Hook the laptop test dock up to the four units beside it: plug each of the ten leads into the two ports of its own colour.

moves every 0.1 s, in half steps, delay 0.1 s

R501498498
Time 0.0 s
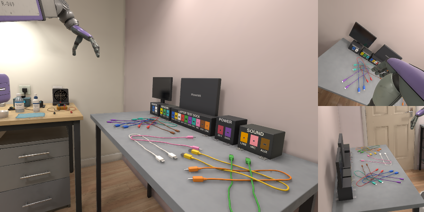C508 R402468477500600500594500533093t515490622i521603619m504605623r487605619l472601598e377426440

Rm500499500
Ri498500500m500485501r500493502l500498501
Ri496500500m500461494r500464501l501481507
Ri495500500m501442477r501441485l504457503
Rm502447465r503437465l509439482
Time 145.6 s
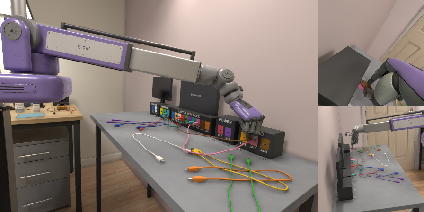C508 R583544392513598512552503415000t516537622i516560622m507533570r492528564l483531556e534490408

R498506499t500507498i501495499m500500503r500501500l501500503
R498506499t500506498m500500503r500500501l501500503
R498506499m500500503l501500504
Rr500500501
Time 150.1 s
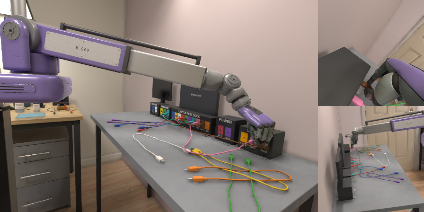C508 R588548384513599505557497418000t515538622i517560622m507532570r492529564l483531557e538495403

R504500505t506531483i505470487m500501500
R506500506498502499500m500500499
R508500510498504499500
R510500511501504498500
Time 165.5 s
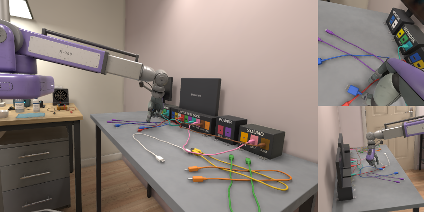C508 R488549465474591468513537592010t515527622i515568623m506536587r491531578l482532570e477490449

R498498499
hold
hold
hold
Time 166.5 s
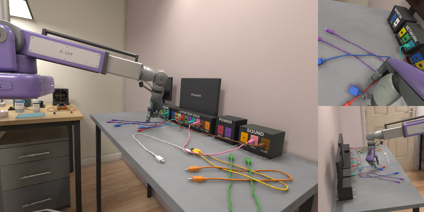C508 R487550465474590466513538591010t515527622i515568623m506536587r491531578l482532570e476490450

R483496485521500492500
R476496478530500486500
R472498478534500483500
R470506476534500483500
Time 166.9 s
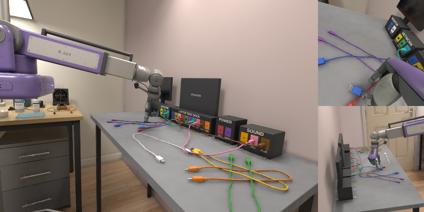C508 R484550463480596480515523596010t515527622i515568623m506536587r491531578l482532570e471490442

R473516479531502484500
R482528487521502489500
R492534495
R497532501
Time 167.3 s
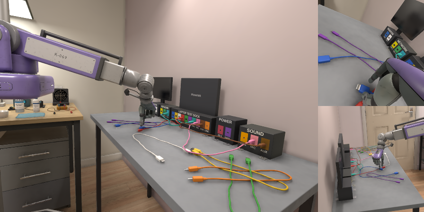C508 R480554460489599498517504598010t515527622i515568623m506536587r491531578l482532570e461495431

R497524501
R498512499
hold
hold
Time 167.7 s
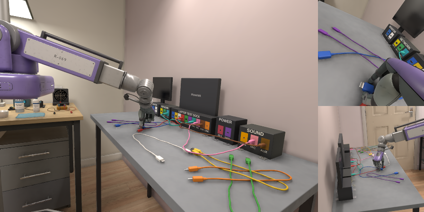C508 R480558460489599498517504598010t515527622i515568623m506536587r491531578l482532570e460500431

Rt499504500i500495499
Rt500505500i501494499
Rt500505500
Rt500505500i500500501
R500500500t500501500i499506501
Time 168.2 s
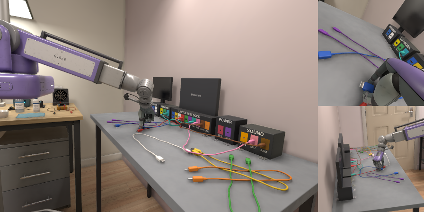C508 R480558460489599498517504598005t515530622i516563622m506536587r491531578l482532570e460500431

Rt501510496i500495499m500499498r500500498l501500499
Rt502521492i502482495m500498496r500499496l501499496
Rt503526489i504474492m500498496l502499496
Rm500498496r500499496l502499496
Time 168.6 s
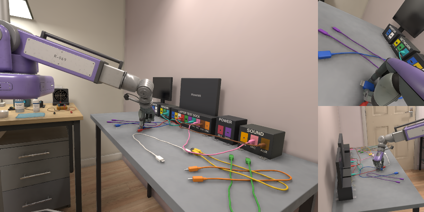C508 R480558460489599498517504598000t515535621i515564622m506535585r491531577l482532569e461500431

Rm500498496r500499496l502500496
Ri504475492m500498496r500499496l501500496
Rm501499496r500499496l501499496
Rm501499496r500499496l501499496
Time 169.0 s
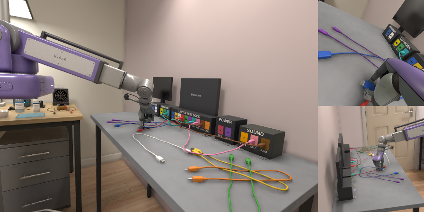C508 R480558460489599498517504598000t516536621i515564622m506533580r492530573l483531563e461500431

Rm500499496r500499496l501500496
Rm500499496r500499496
R498496499m500499496r500499496
R500484500m500500496r500500496l500500498
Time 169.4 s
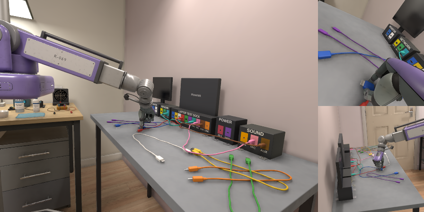C508 R480558460489599498517504598000t516536621i515564622m507532576r492528569l484531559e461500431

R500470500500502500500
R503460502500510500500
R507456507502520501500m500501498r500500497
R511462512502530501500
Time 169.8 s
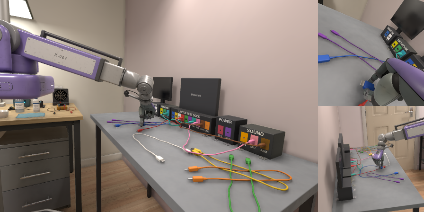C508 R480553460489599498520504598000t516536621i516564622m507532572r492528566l484531556e460496431

R514470516501536503500
R513480517502540501500
R514484518502540501500
R514488516502540501500
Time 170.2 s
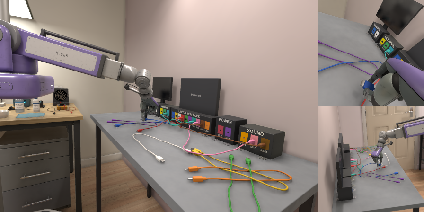C508 R483547464487599501542504591000t516536621i516564622m507533570r492528565l483531556e457491433

R514490516502540501500
R514492516503540499500
R515494517503538499500
R515496517503538499500
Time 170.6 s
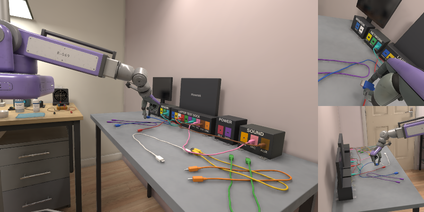C508 R486545467488599506566504575000t516536621i516564622m507533570r492528565l483531556e453489437

R515496517500540500500
R514498518500540500500
R513498517503538499500
R513498517503538499500
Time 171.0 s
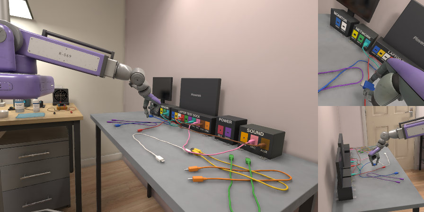C508 R489545471489599510584503554000t516536621i516564622m507533570r492528565l483531556e450489442

R514498516500540500500
R513500517500540500500
R513500517503540499500
R511498516503540499500
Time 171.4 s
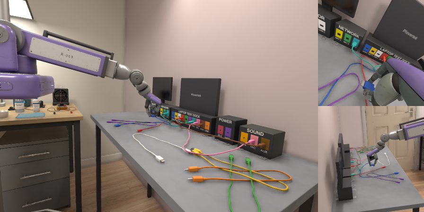C508 R492545475492599513595503530000t516536621i516564622m507533570r492528565l483531556e447489449

R511498516503540499500
R511498516501540498500
R513498517501540498500
R513498517503540499500
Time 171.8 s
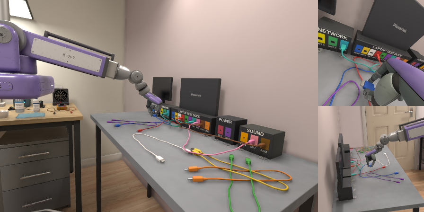C508 R495545479497599516600503502000t515536621i516564622m507533570r492528565l483531556e446489457

R511498516503540499500
R513498517501540498500
R513498517501540498500
R513500517501540498500
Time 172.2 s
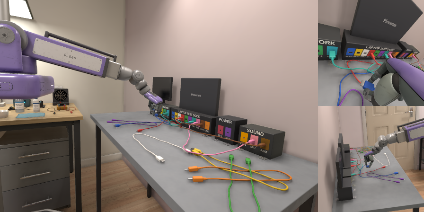C508 R498545482503598518597502475000t515536621i516564622m507533570r492528565l483531556e447490466

R513500517501540498500
R513500517501540498500
R513500517501540498500
R513500517501540498500
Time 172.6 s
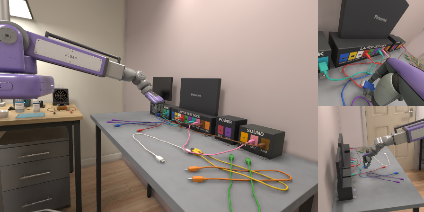C508 R501545486509598517586501449000t515536621i516564622m507533570r492528565l483531556e450490476

R513500517501540498500
R513500520501540498500
R514500518501538498500
R513500517501536498500
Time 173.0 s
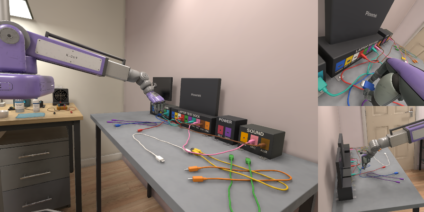C508 R504545490514598514568501427000t515536621i516564622m507533570r492528565l483531556e455491487

R510500514500532500500
R508500510500524500500
R506500506500516500500
R502500504500510500500
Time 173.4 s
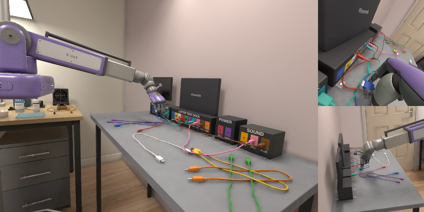C508 R506545493518598511550500413000t515536621i516564622m507533570r492528565l483531556e460492495

hold
hold
hold
R513502506
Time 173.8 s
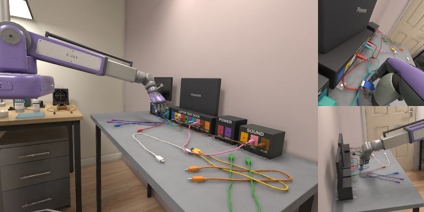C508 R507546494518598510546500411000t515536621i516564622m507533570r492528565l483531556e462492497

R527504517500502500500
R537506523499504502500
R541506525497506501500
R534506521
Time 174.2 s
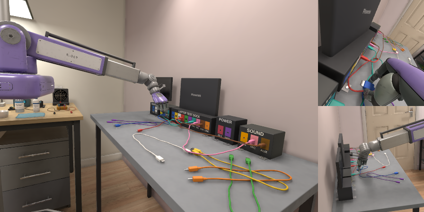C508 R511547497518598509545500411000t515536621i516564622m507533570r492528565l483531556e467493501

R525504516
R515500510500502500500
R511498505
R505498503
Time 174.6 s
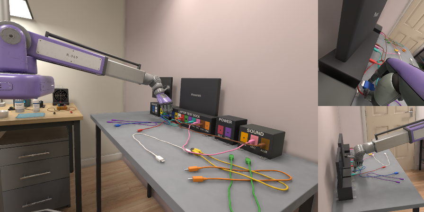C508 R517548501518598508543499410000t515536621i516564622m507533570r492528565l483531556e473495506

R504498500
R503498502
R504498500
hold
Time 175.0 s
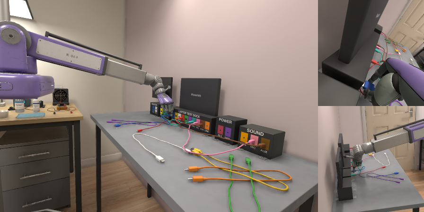C508 R519548501518598507543499410000t515536621i516564622m507533570r492528565l483531556e474495507

hold
hold
Rt505527487i505470489m500500499r500501498
R500498500501500498500t505528486i505469488
R498500499507500488500t506529485i506468487
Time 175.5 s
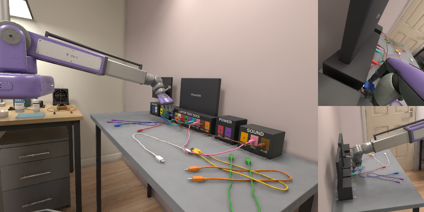C508 R519548501518598507543499410000t514536621i516564622m507533570r492528565l483531556e475495507

R498500499511500479500
R498500499512500477500
R499498502511502483500
R502498504508504491500
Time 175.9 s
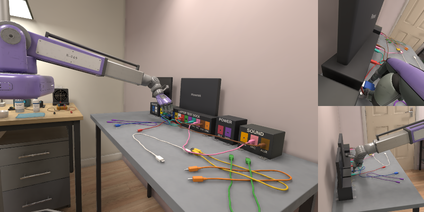C508 R519548502529595513542499409000t515536621i515564622m507533570r492529564l483531556e470496504

R507500507505504496500
R509500508504504498500
R511500509501504498500
R511498509501506498500
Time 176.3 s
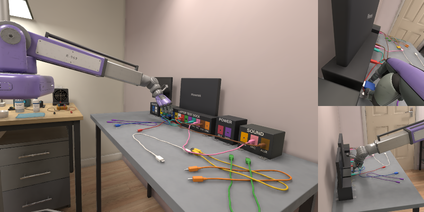C508 R519548502533593515539501408000t513537621i515565623m507533570r492529564l483531556e469497504

R513498510500506500500
R513498510t509526487i506466487
R513500510500502500500
hold
